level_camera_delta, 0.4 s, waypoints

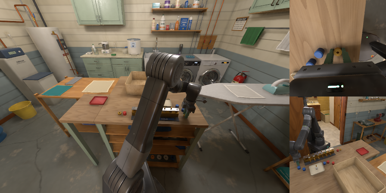R 306 538 511, 0 100 -1, -5 -1 -100, 27. Base. Camera 1415, 0 58 81, 100 0 0

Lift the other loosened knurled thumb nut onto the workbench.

R500501500500500500512 B500500500
